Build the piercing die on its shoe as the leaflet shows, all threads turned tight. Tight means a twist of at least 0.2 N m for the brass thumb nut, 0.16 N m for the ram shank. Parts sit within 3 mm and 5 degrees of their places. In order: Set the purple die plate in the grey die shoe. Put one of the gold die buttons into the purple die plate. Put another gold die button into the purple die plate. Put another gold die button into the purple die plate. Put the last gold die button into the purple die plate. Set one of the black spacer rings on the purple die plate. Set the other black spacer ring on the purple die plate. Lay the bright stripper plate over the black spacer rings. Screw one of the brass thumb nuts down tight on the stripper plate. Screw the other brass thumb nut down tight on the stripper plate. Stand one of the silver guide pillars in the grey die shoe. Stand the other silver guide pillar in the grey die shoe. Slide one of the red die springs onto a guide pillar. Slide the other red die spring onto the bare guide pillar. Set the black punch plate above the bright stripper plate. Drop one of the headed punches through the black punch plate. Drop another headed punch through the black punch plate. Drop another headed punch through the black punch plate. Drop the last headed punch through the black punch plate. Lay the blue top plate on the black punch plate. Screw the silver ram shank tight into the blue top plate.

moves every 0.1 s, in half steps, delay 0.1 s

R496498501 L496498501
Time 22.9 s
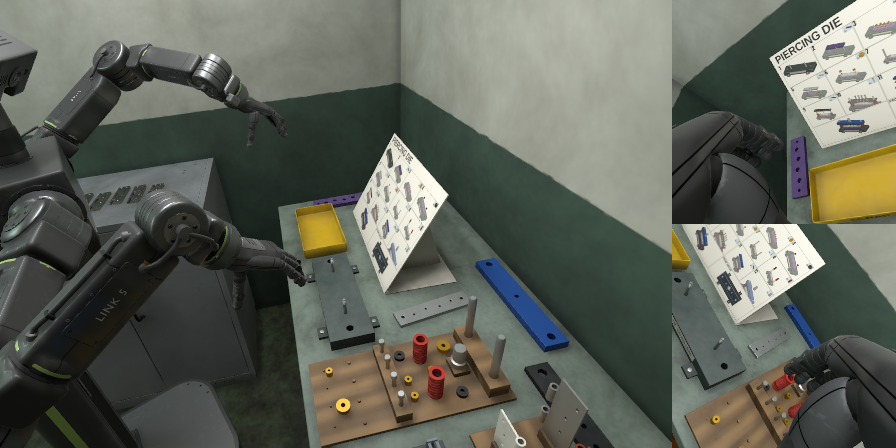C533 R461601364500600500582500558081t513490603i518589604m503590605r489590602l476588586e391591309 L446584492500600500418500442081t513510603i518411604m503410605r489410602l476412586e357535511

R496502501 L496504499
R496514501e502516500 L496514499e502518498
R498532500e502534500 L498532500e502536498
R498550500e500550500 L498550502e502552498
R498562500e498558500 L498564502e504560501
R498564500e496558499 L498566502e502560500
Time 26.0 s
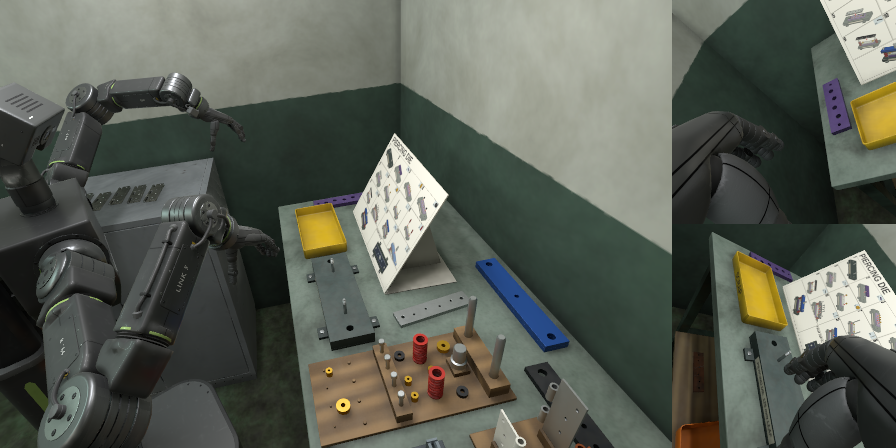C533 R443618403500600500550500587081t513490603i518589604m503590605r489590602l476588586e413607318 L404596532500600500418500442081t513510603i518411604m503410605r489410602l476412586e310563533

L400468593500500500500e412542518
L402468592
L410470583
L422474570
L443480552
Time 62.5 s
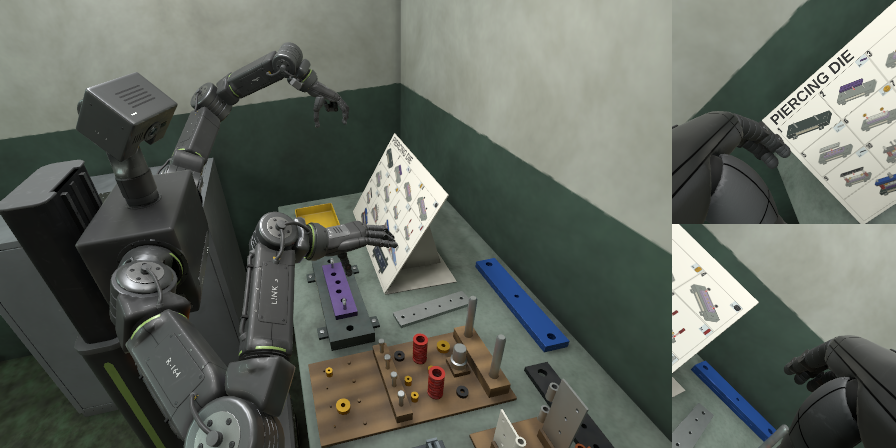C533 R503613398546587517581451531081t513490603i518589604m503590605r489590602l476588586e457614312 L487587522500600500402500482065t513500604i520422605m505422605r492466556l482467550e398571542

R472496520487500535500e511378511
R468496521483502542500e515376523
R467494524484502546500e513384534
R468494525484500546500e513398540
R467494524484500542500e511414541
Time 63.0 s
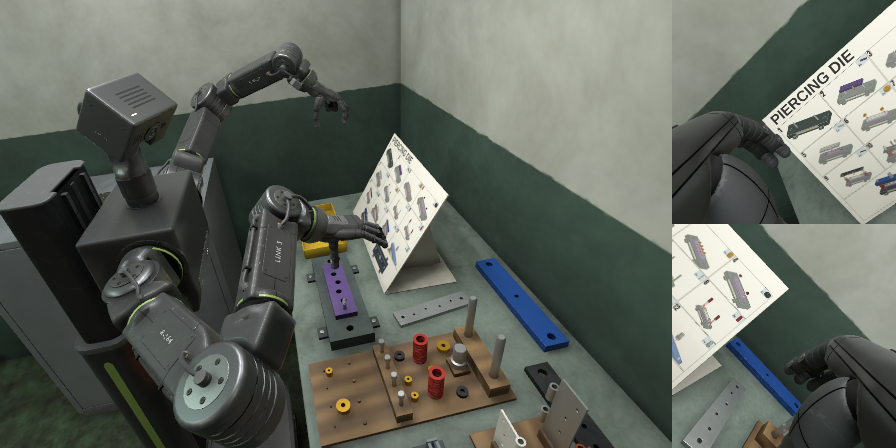C533 R497614403521598508591478534081t513490603i518589604m503590605r489590602l476588586e460588317 L487587522500600500402500482065t513500604i520422605m505422605r492466556l482467550e398571542

R474496520486500533500e508432535
R480496512490500524500e505454528
R488498508495500514500
R492498502
hold
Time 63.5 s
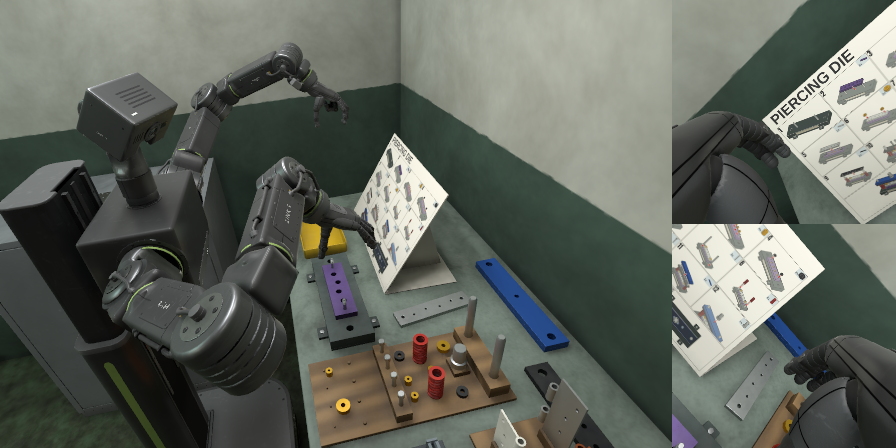C533 R492613406501600500594499535081t513490603i518589604m503590605r489590602l476588586e461579322 L487587523500600500402500482065t513500604i520422605m505422605r492466556l482467550e398571542

hold
R499498498500500500500
Rr500499500
Ri501500500m501500500r500483501l501493503
Ri502500500r501456489l503469505
Rm502500500r502447464l506449489
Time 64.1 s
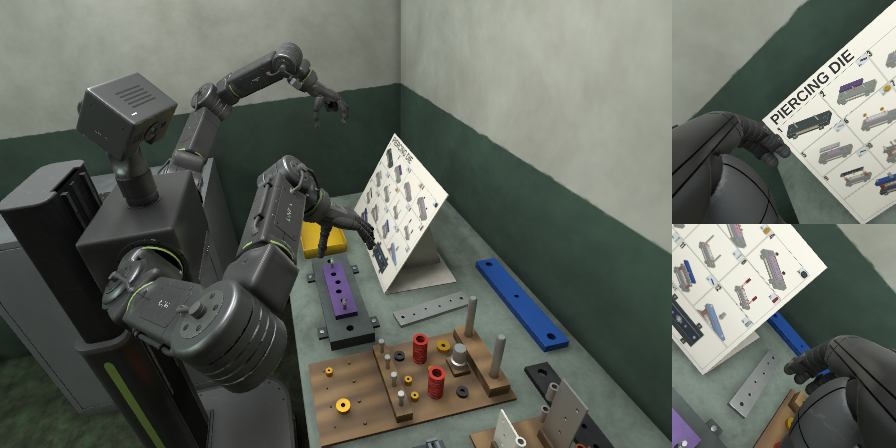C533 R492613406500600500594500535081t513490603i519589604m504590605r490570602l478577590e461579322 L487587523500600500402500482065t513500604i520422605m505422605r492466556l482467550e398571542

Rr502464455l505454465
Rr501487466l505477460
Rl501496476
Rr500500496l499501491
R497502497500498500500t500502501i500495501m500497500r500500498
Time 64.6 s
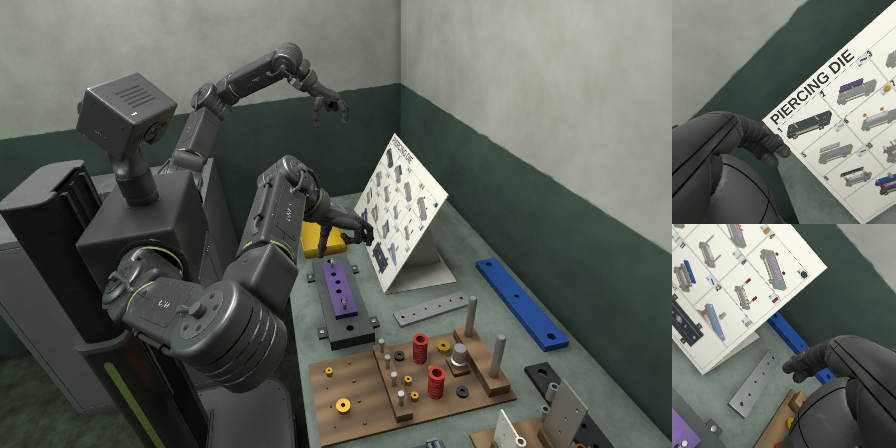C533 R492613406500600500594500535081t513489603i520589604m505590605r491534557l482533552e461579322 L487587523500600500402500482065t513500604i520422605m505422605r492466556l482467550e398571542

R490520480500488500500t500508501i500489501m500492500e480512474
R483540461500476500500t500511501i500486501m500488500e465534449
R477554446500468500500t500512501i500488500m500488500e451548435
R476560442500466500500t500512500i500489500m500488500
R476558444500466500500t500512500i500489500m500488500
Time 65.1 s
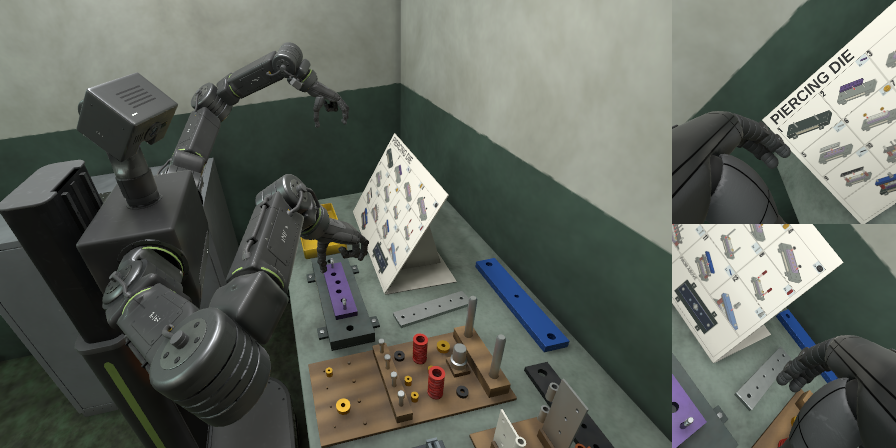C533 R489621399501600500587499549057t513503605i520572605m505575605r491534556l482533550e454585313 L487587522500600500402500482065t513500604i520422605m505422605r492466556l482467550e398571542

R477556446500466500500t500511500i500489500m500488500
R477554448500468500500t500511500i500488500m500488500
R478552450500468500500t500510500i500494500m500489500
R480550451500470500500t500509500i500495500m500495500
R481548453500470500500t500504500i500498500m500497500
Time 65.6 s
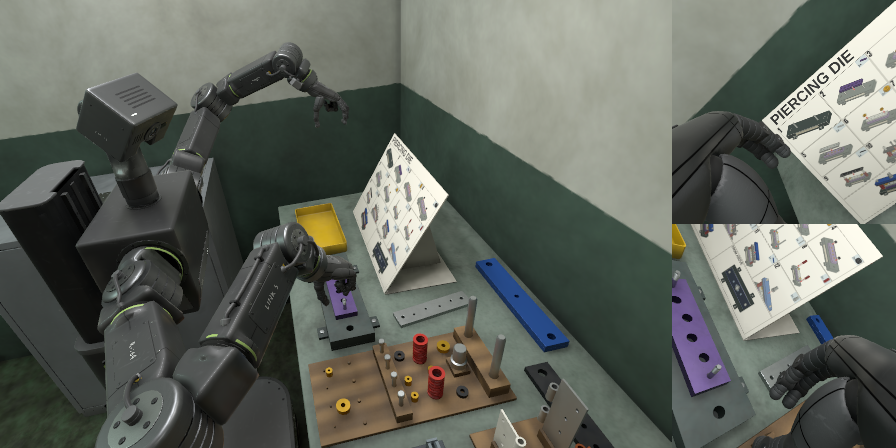C533 R485632388501600500573499568026t513519605i520558606m505558605r491534556l482533550e441597302 L487587522500600500402500482065t513500604i520422605m505422605r492466556l482467550e398571542

R482548455500472500500t500500499
R482546455498474501500t500506498i500496499m500495499r500500499l500500499
R483544459498476501500t500501500i501500500m500499500
R484542463500476500500i500501500
R487542468500478500500l501500500
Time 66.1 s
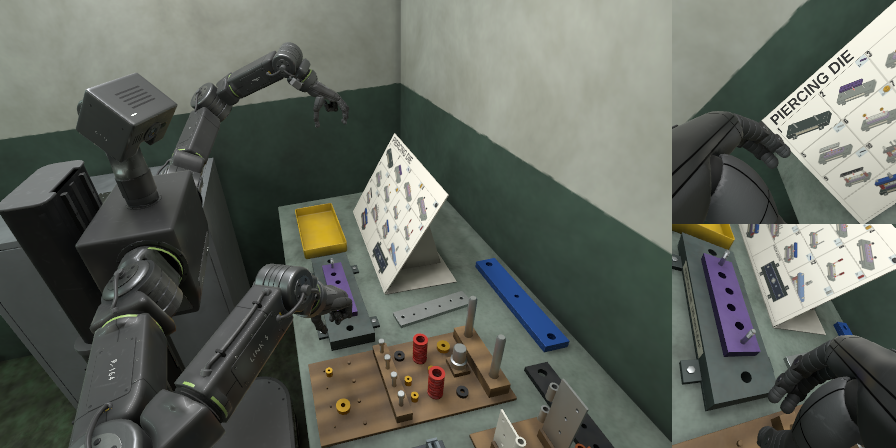C533 R482642379501600500559500581021t513522604i520556605m505556605r491534555l482533550e429603297 L487587522500600500402500482065t513500604i520422605m505422605r492466556l482467550e398571542

R488542472500482500500r500500501
R490540478500484500500
R490538480500488500500
R492536486
R495534491498496501500
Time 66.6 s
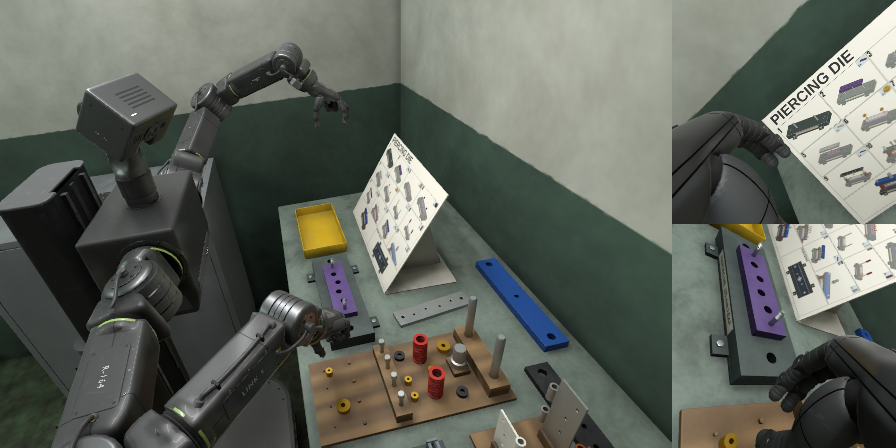C533 R480650375501600500550499587022t513522605i520557605m505556605r492534556l482533550e424606295 L487587522500600500402500482065t513500604i520422605m505422605r492466556l482467550e398571542

R497528497
R498522499
R498512499
hold
hold
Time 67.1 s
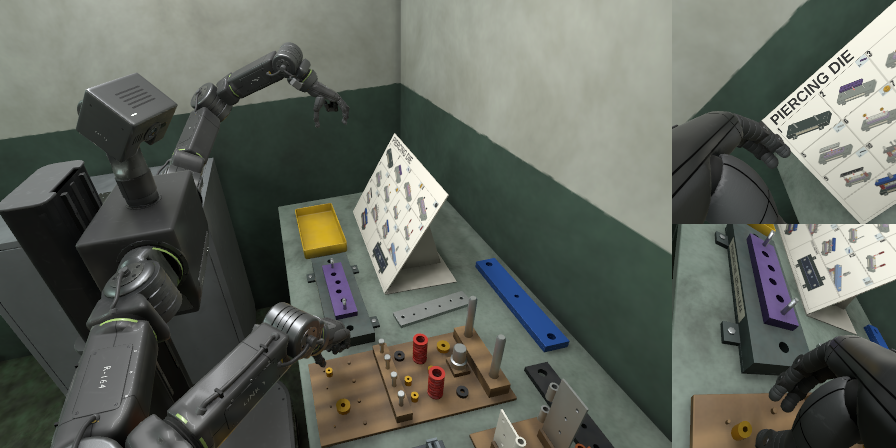C533 R480655374500600500549500587022t513522605i520557605m505556605r492534556l482533550e424606295 L487587522500600500402500482065t513500604i520422605m505422605r492466556l482467550e398571542

hold
R498520501
R496542501502500499500
R496558501
R496556499
R498540499500500500500
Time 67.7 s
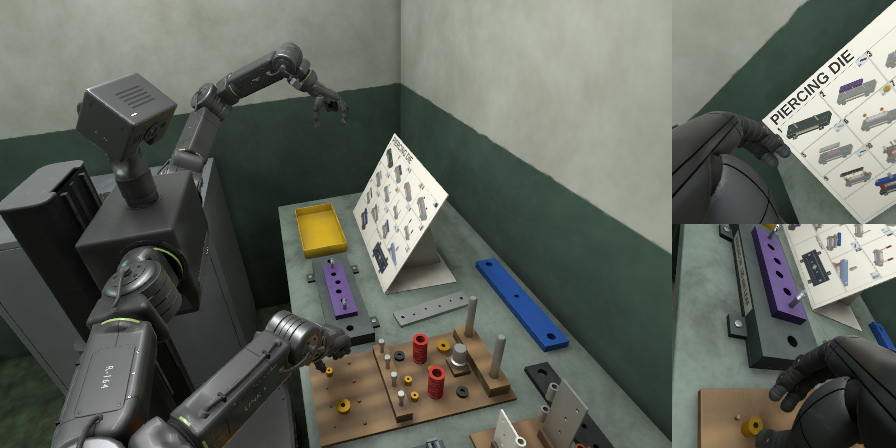C533 R479661374500600500549500587022t513522605i520557605m505556605r492534556l482533550e424607295 L487587522500600500402500482065t513500604i520422605m505422605r492466556l482467550e398571542

R498522499t500503500i500497500m500497500
R498510501t500506500i500495500m500495500
Ri500495500m500495500
Rt500505500i500494500m500495500
Rt500505500i500494500m500495500
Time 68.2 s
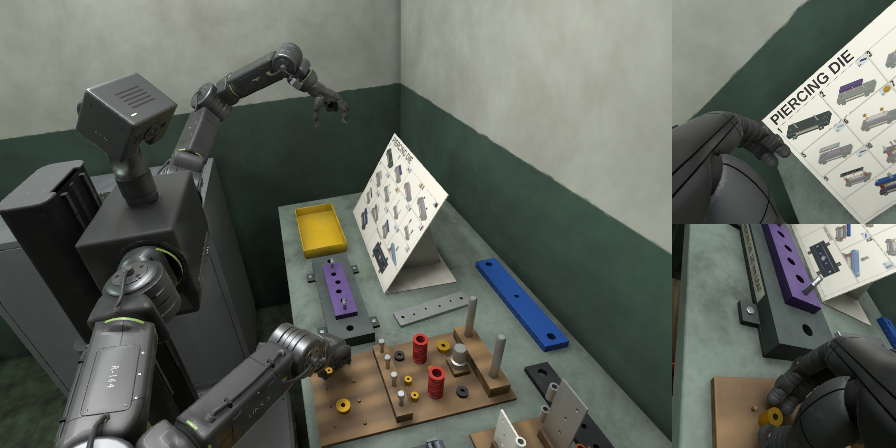C533 R479666374500600500549500587014t513526605i520553606m505552605r492534556l482533550e425607295 L487587522500600500402500482065t513500604i520422605m505422605r492466556l482467550e398571542

Rt500505500i500494500m500495500
Rt500500499i500499500
Rt500506498i499497499m500498499r500500499
Rt501512496i499495498m500496497r500500498l500500498
Rt501514496i499494498r500500497
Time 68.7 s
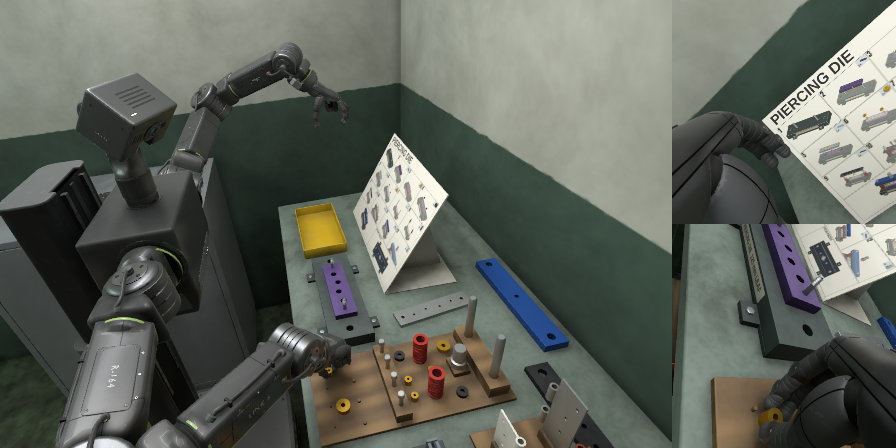C533 R479666374500600500549500587007t513528605i520548606m505548606r492534555l482533550e425607295 L487587522500600500402500482065t513500604i520422605m505422605r492466556l482467550e398571542

Rt501512496m499495497
Rt501512496i499493497m499494497r500500498l501500498
R498494499r500500498
R498480501r500500498l501500498
R499458502r500500498l500500498
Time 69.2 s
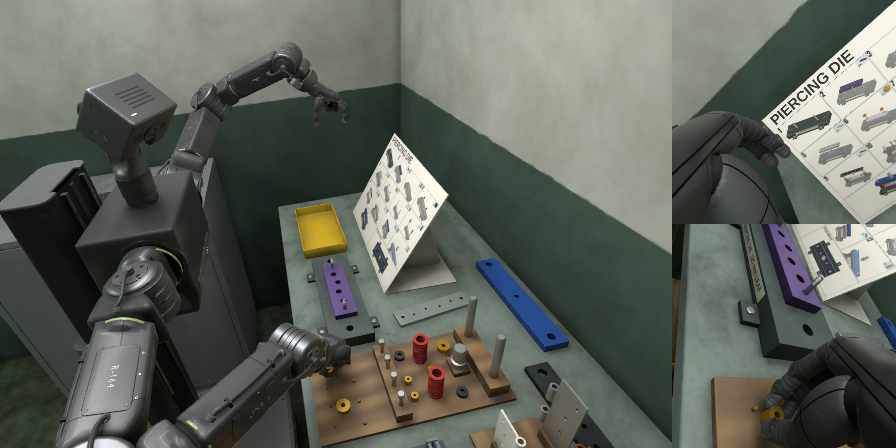C533 R479666374500600500549500587005t513530604i521547605m505548605r492533552l483533547e424607295 L487587522500600500402500482065t513500604i520422605m505422605r492466556l482467550e398571542

R501436518499502498500t501512496m500493498r500500498
R503420543497508497500t501513496r500500498l500500498
R504422576495516495500m500493497r500501498
R509440608492524494500e626458551
R511460632492528492500
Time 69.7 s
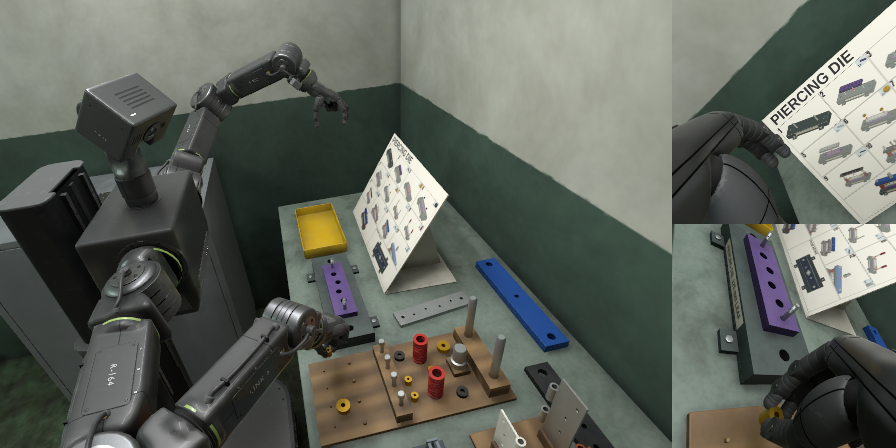C533 R480652382502600498554501584005t513530605i521547605m505548605r492534549l482533544e435604299 L487586522500600500402500482065t513500604i520422605m505422605r492466556l482467550e398571542

R512472644491530488500
R509476647491532488500t501513495i498493498r500501499l500501499
R510478649492532488500e659444670
R510478649492532488500e632426694
R510478649492532488500e598404707
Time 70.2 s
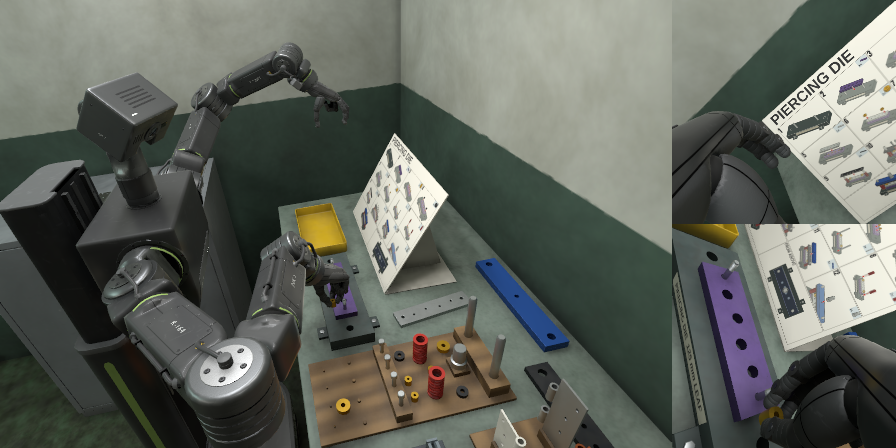C533 R483647411507599489571503571005t513530604i520548606m505548605r492535548l482534543e469591327 L487587522500600500402500482065t513500604i520422605m505422605r492466556l482467550e398571542

R509480647491532488500e560386718
R508480643491530488500r499501499l500501500e522384718
R507490625493526489500e495402694
R504508590495520491500e488442646
R502520553e491478589
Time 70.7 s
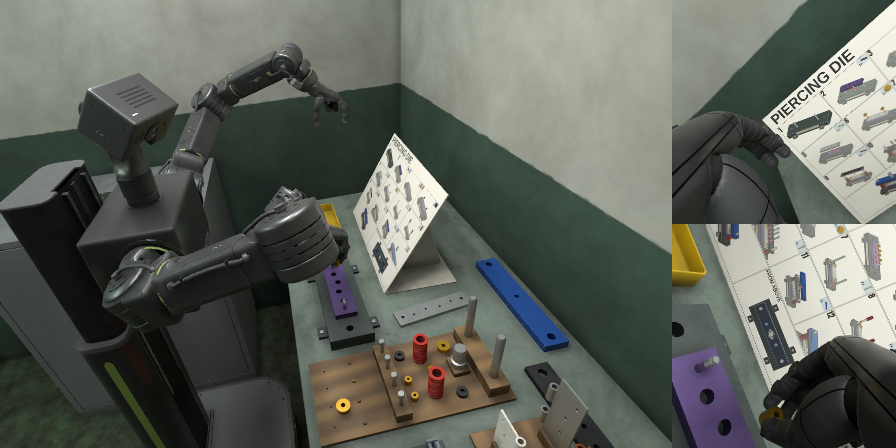C533 R485643440512597480584501554005t513530604i520547606m505548605r491536547l482535543e475570369 L487587523500600500402500482065t513500604i520422605m505422605r492466556l482467550e398571542

R501518520499506498500
hold
hold
hold
hold
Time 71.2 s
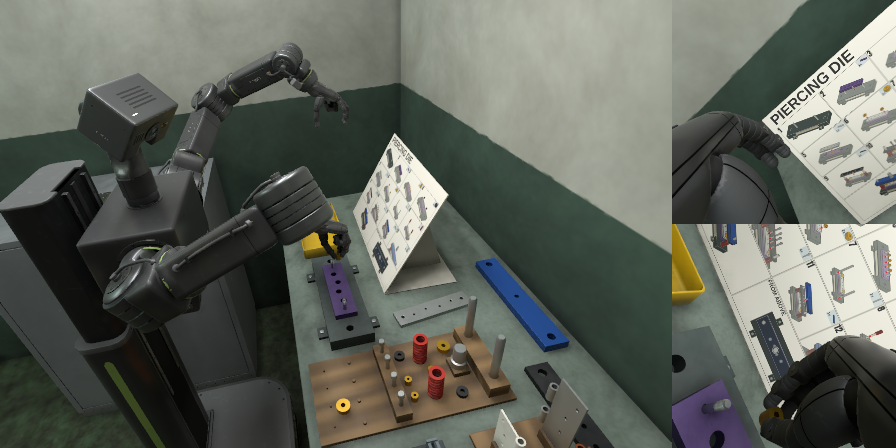C533 R486646444513597479586500551005t513530604i520547606m505548605r491536547l482535543e475570374 L487587522500600500402500482065t513500604i520422605m505422605r492466556l482467550e398571542

B497500500
B491500499
B486500498
B488500498
hold
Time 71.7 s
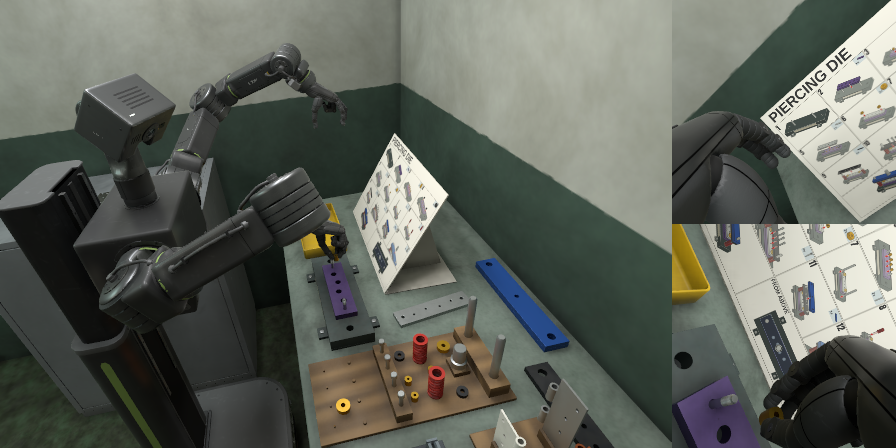C533 R482646443512597479586500551005t513530604i520547606m505548605r491536547l482535543e471570373 L484587522500600500402500482065t513500604i520422605m505422605r492466556l482467550e394571541

hold
hold
hold
hold
R493496498
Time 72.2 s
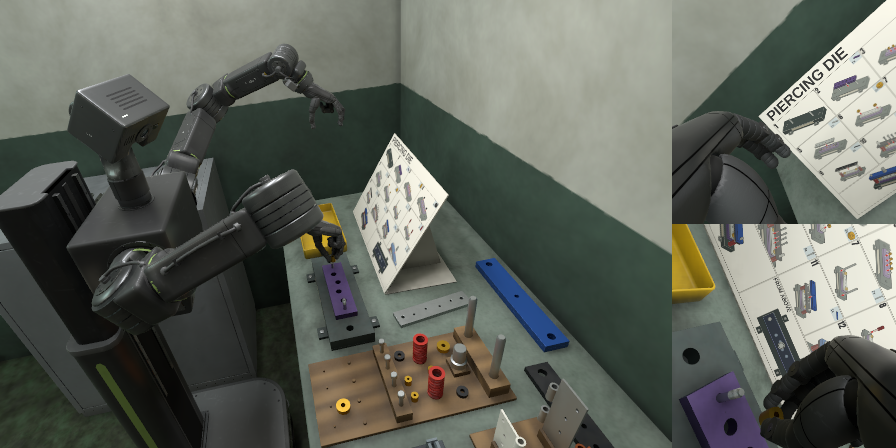C533 R482646443512597479586500551005t513530604i520547606m505548605r491536547l482535543e471570373 L484587522499600500402499482065t513500604i520422605m505422605r492466556l482467550e394571541

hold
hold
hold
Rt500513496i498492497
hold
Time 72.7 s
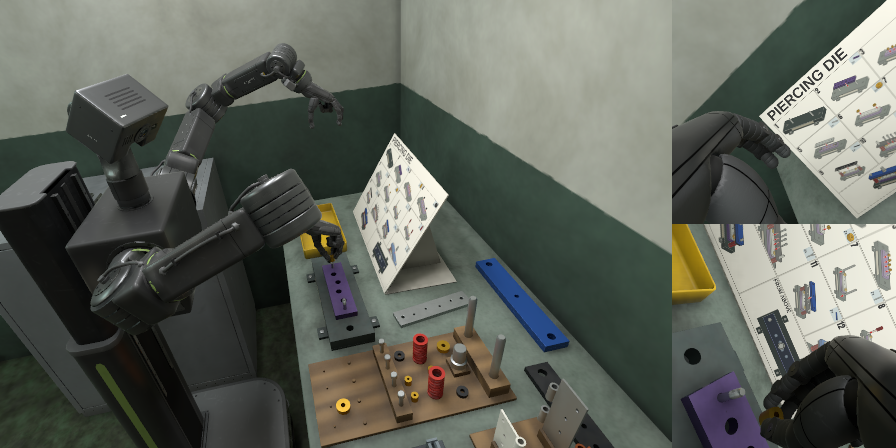C533 R482646443512597479586500551005t513530604i520547606m505548605r491536547l482535543e471570373 L483587521500600500402500482065t513500604i520422605m505422605r492466556l482467550e394571541

hold
R498518499
R498536499
R498548499
R499544498
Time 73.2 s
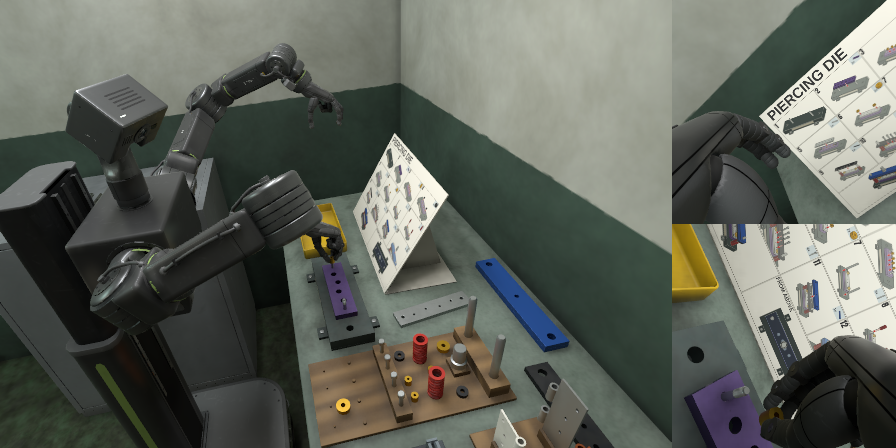C533 R482650443512597479586500551005t513530605i520547606m505548605r491536547l482535543e472572374 L483587521500600500402500482065t513500604i520422605m505422605r492466556l482467550e394571541

R499530498
R499516498
hold
R497502497
hold
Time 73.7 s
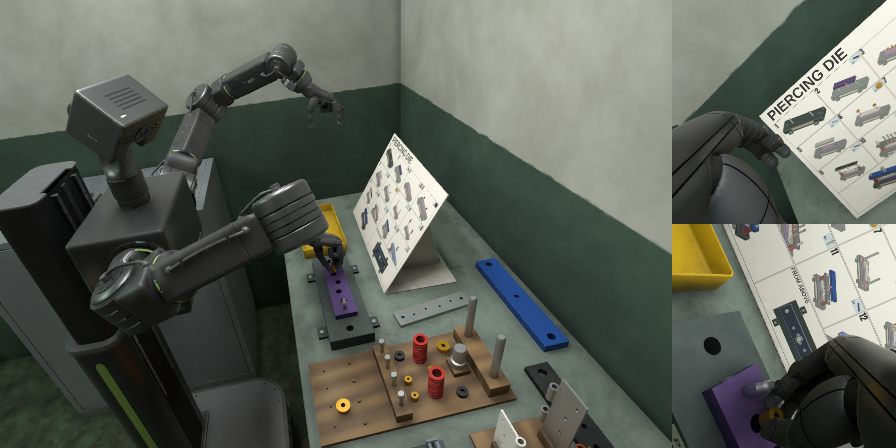C533 R482655443512597479586500551005t513530605i520547606m505548605r491536547l482535543e473575376 L483587521500600500402500482065t513500604i520422605m505422605r492466556l482467550e394571541

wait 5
R499498496
hold
hold
hold
R499506496501498498500
R499514496501498496500
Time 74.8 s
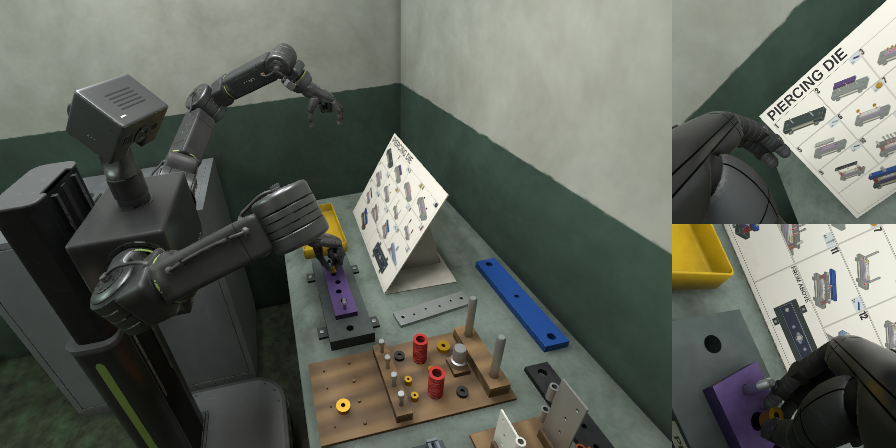C533 R482655443512597479586500551005t513530605i520547606m505548605r491536547l482535543e473575375 L483587521500600500402500482065t513500604i520422605m505422605r492466556l482467550e394571541

R498516494
R497510497
R498504499
R498502501
R501500502
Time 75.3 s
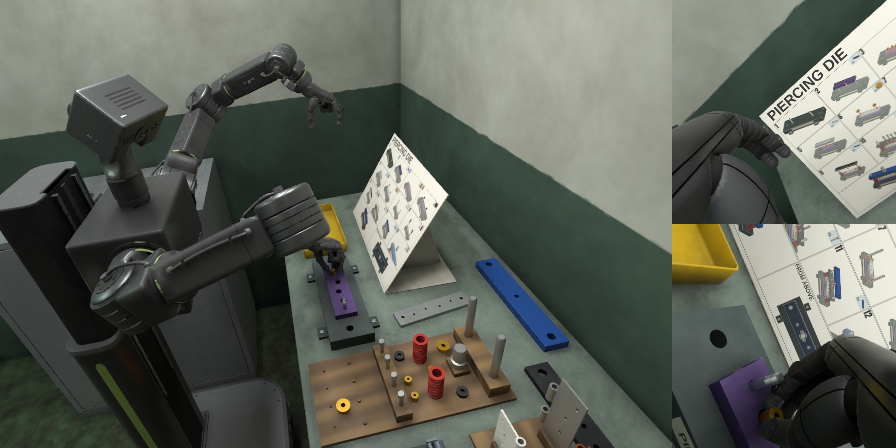C533 R482657443514597480586498551005t513530605i520547606m505548605r491536547l482535543e474577376 L483587521500600500402500482065t513500604i520422605m505422605r492466556l482467550e394571541

R501500502502500501500
R500500500507500504500
R501500496515500508500e505506472
R502500491522500513500
R501502489527500515500
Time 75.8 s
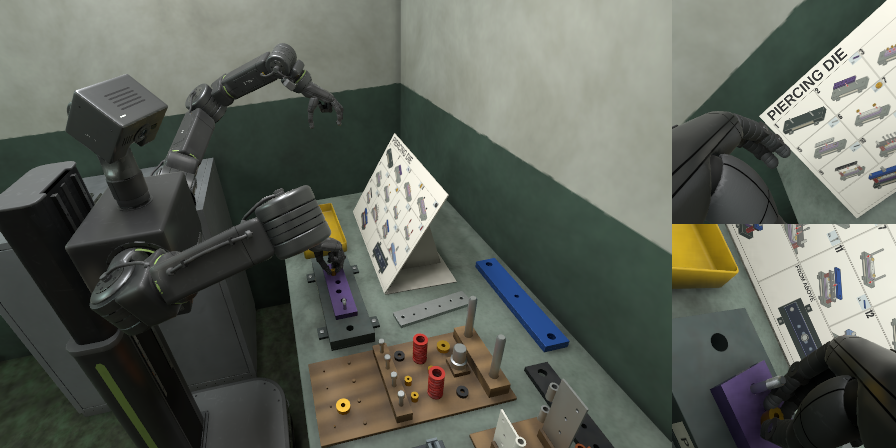C533 R482657443512598484586498551005t513530605i520547605m505547605r491536547l482535543e474578372 L483587521500600500402500482065t513500604i520422605m505422605r492466556l482467550e394571541

R503502489527500515500
R502502491524500512500t501510497i498494498m500496498
R500502494515500508500t500504499i499498499m500498499
R499500496t500499500i500501500m500501500
Rt500499500i500501500m500501500
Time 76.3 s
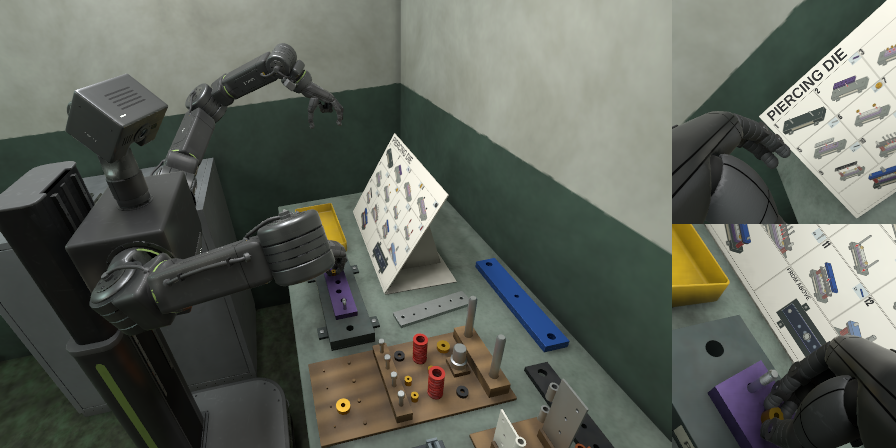C533 R482658442503600500586498551006t513529605i520548606m505548605r491536547l482535543e475581363 L483587521500600500402500482065t513500604i520422605m505422605r492466556l482467550e394571541

R499498498t500498500i500502500m500502500
R499496498t500497500i500502500m500502500
R499492498t500494500i500507500m500506500r500499501l500500501
R499484498501500502500r500498503l500500502
R498476499499500504500t500497500i500504500r500499505l500499503
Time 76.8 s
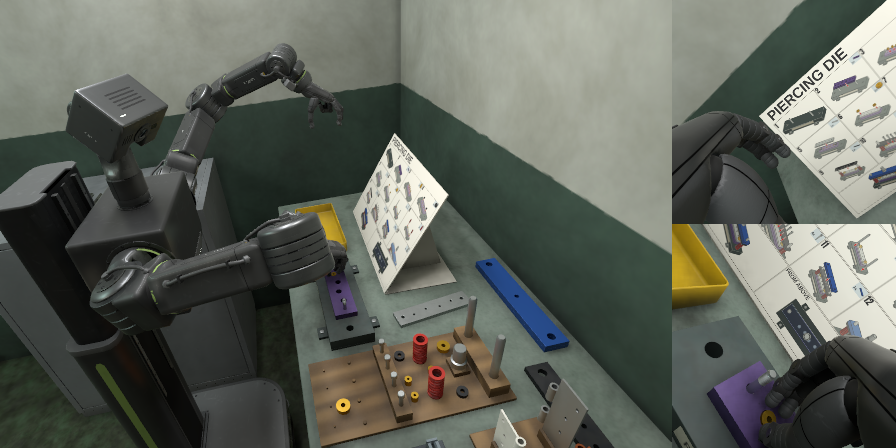C533 R482657442502600500586498551016t512525605i520553606m505553606r491535548l481535543e475581362 L483587521500600500402500482065t513500604i520422605m505422605r492466556l482467550e394571541

R498478499r500499503l500499503
Rt500501500r500500502
R498494499501498502500r500500502l501498503
R499498498
Rl501499502
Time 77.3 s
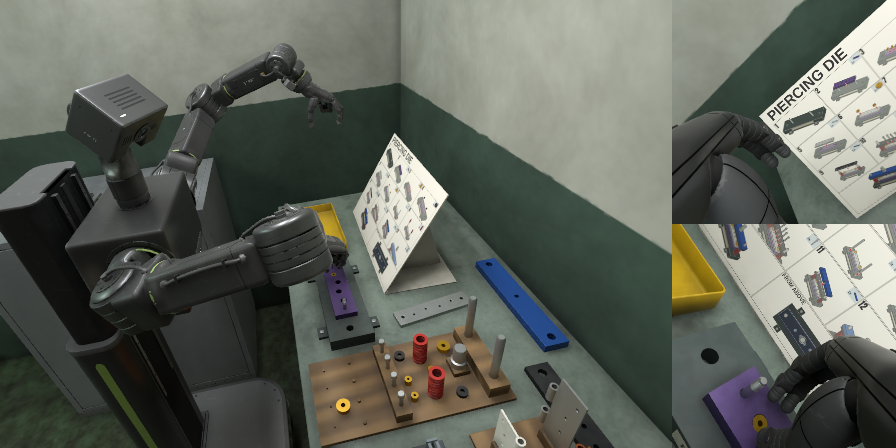C533 R482654442500600500586500551019t512523605i520555606m505556606r491534552l482533548e474579362 L483587521500600500402500482065t513500604i520422605m505422605r492466556l482467550e394571541

Rr500500502l500500501
R504492491t500498500i500501500m500501500l500500501e495490495
R511476480r500500502
R527470455500498500500
R547474424500496500500
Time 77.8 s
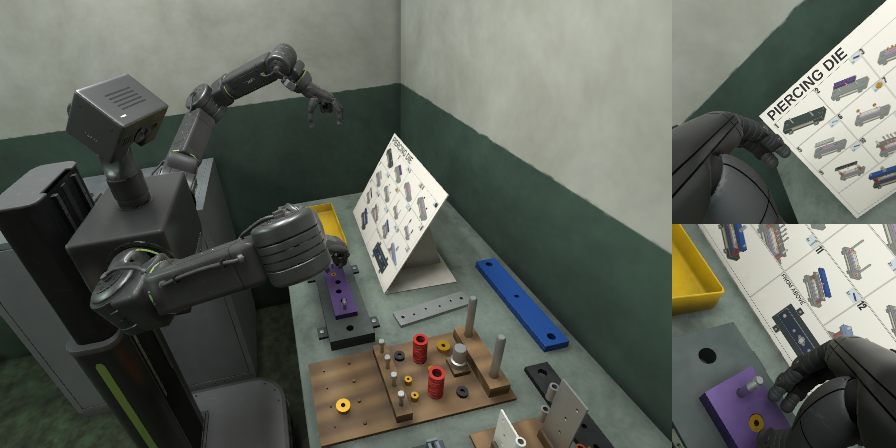C533 R483653441500600500586500552022t512522605i520556606m505556606r491534555l482532550e473577358 L483587522500600500402500482065t513500604i520422605m505422605r492466556l482467550e394571541

R565484399500494500500e471500390
R576492385500492500500e465510381
R579492380500492500500e458510385
R579494380500492500500
R579492380499492498500e452532395
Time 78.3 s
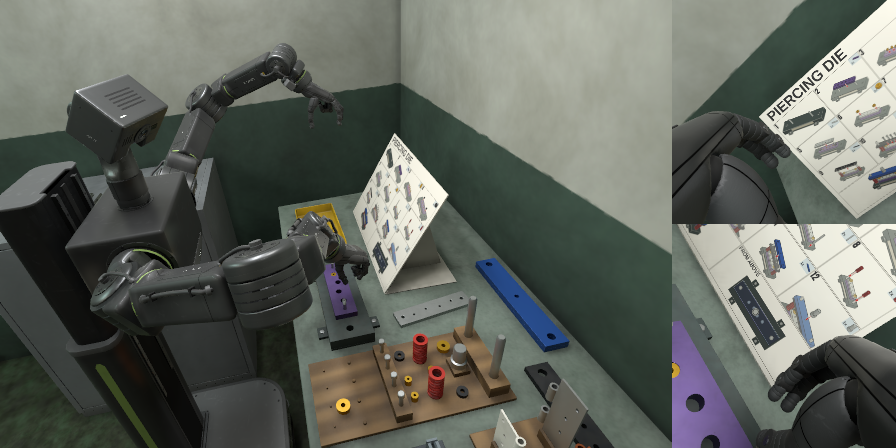C533 R497650420499600500583501556022t512522605i520556606m505556606r491534555l482532550e466579335 L483587521500600500402500482065t513500604i520422605m505422605r492466556l482467550e394571541

R579494380499492498500e453538407
R579494380499492498500e457548419
R581494380500492500500e460548432
R579494380500492500500e467542447
R579494380500492500500e472532460
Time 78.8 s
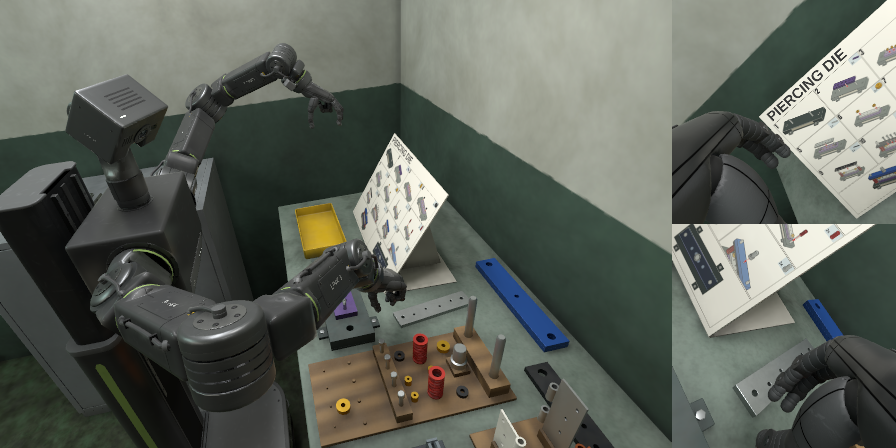C533 R514648396499600500580500561022t512522605i520556606m505556606r491534555l482532550e457588318 L483587521500600500402500482065t513500604i520422605m505422605r492466556l482467550e394571541

R577498383499492498500
R575508388499492498500
R560522409
R538536442499496498500
R517536472
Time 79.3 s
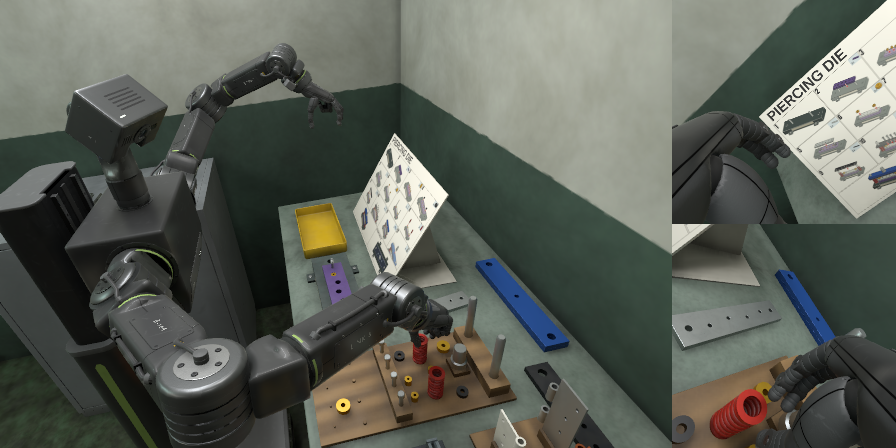C533 R529650373499600501576500564022t512522605i520556606m505556606r491534555l482532550e454594313 L483587521500600500402500482065t513500604i520422605m505422605r492466556l482467550e394571541

R506526490
R499514496
hold
hold
hold
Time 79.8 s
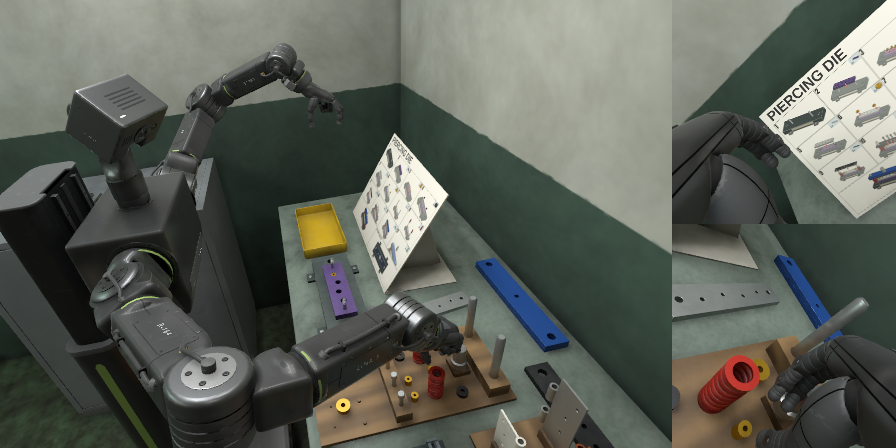C533 R531655371500600501576500565022t512522605i520556606m505556606r491534555l482532550e454595313 L483587521500600500402500482065t513500604i520422605m505422605r492466556l482467550e394571541

hold
hold
hold
R497498503
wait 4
R498520501
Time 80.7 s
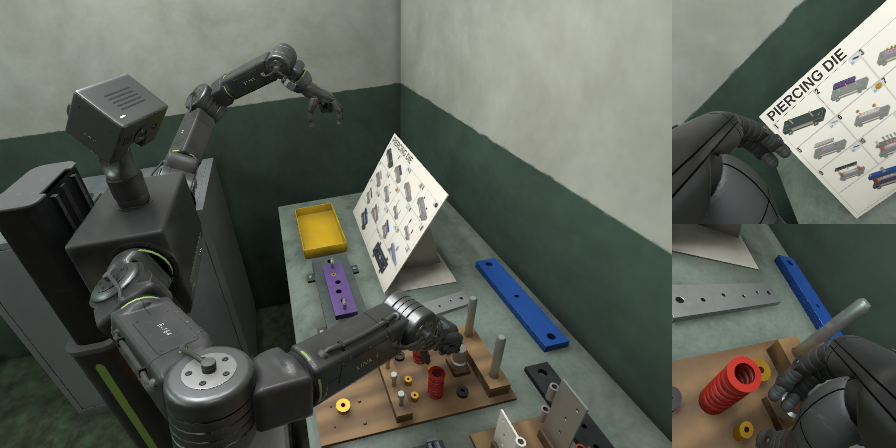C533 R531655371500600501576500565022t512522605i520556606m505556606r491534555l482532550e454595313 L483587521500600500402500482065t513500604i520422605m505422605r492466556l482467550e394571541

R498542501498500501500
R496556501e513512511
R498556499e511510509
R498540499
R498522499t500504500i500495500m500496500
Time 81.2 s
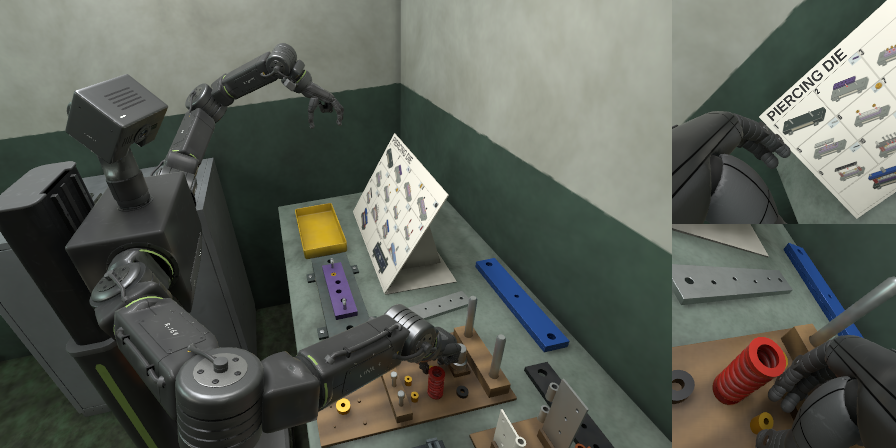C533 R530664371499600500576501565022t512522605i520556606m505556606r491534555l482532550e456597315 L483587521500600500402500482065t513500604i520422605m505422605r492466556l482467550e394571541

R498508501t500507500i500493500m500494500
R498504501i500493500
Rt500506499i500493499m500494499
Rt500506500i500493500m500494500
Rt500501500i499498500m500494500
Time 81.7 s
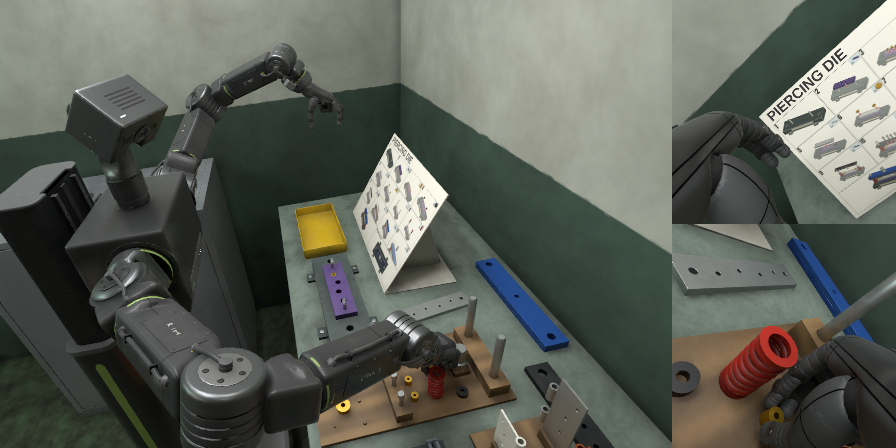C533 R530666372500600500576501565008t512528605i521548606m505549606r491534555l482532550e456598315 L483587521500600500402500482065t513500604i520422605m505422605r492466556l482467550e394571541

Rt501504499i499498499m500499499
Rt501510496i498496497m500498497r500500498l501501499
Rt501514495i499495497m500497497l501500498
Rt501512496i499494498r500500497
Rt501512496i499492497m499493497l501500498
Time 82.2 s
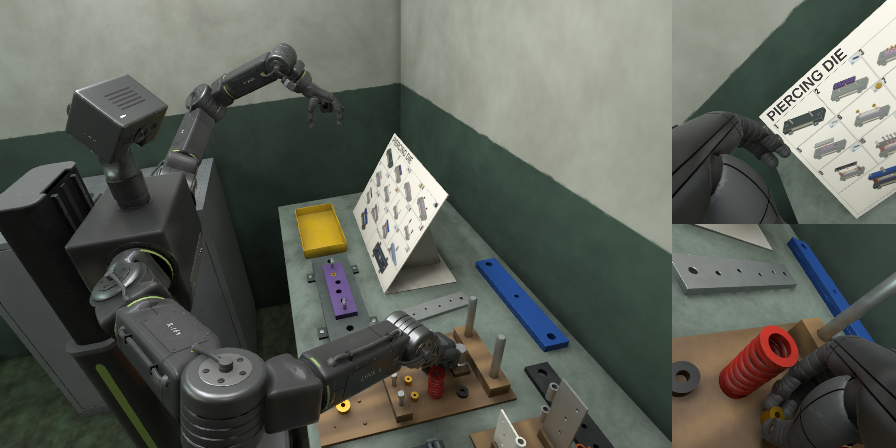C533 R531666371500600500576501565006t513530604i520548605m506549605r491534553l482533548e456598315 L483587521500600500402500482065t513500604i520422605m505422605r492466556l482467550e394571541

R498496499r500500498l501500498
R498494499r500500498
R498482499t501512496i498493498r500500498l500500498
R496462501t501513496r500500498l500500498
R495438505r500500498
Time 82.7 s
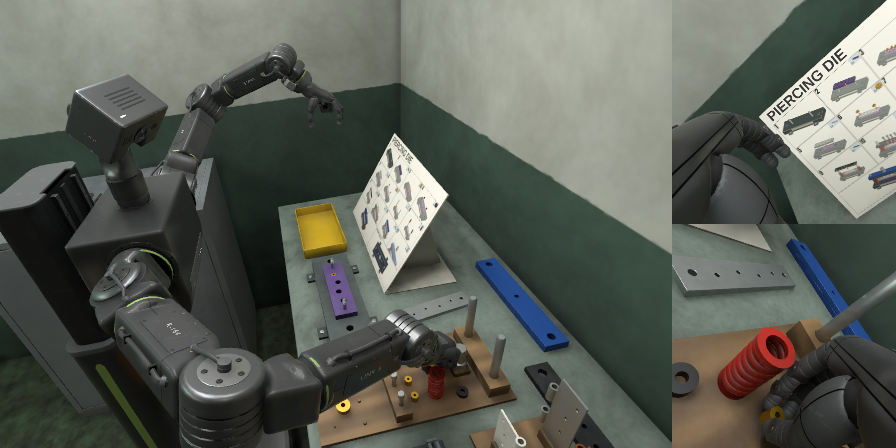C533 R530664371499600500576501565005t512530604i521547606m505548605r492534550l482533545e456597314 L483587521500600500402500482065t513500604i520422605m505422605r492466556l482467550e394571541

R491414511r500501498l500501498
R482404524499498498500
R468404542498498499500e492458502
R451422563495500495500
R437444586492500494500r500501499l500501499
